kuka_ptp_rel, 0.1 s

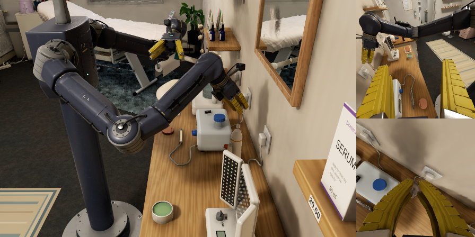R joints 64 42 -43 95 -148 100 -21, 744 -285 272, 54 26 -80, 47 -88 3, 9. L joints 59 33 -44 121 -89 68 -45, 449 -24 386, -17 -94 -29, -98 18 -2, 110. Camera 547 -1266 801, -3 86 -50, 100 3 -2

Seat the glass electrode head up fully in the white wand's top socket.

R: PTP_REL {A1 -0.29, A2 0.14, A3 0.07, A4 0.15, A5 0.04, A6 -0.19, A7 0.04}
R: GRIP(0.4)
L: PTP_REL {A1 -0.02, A2 0.01, A3 0.01, A4 -0.04, A5 0.04, A6 0.01, A7 -0.06}
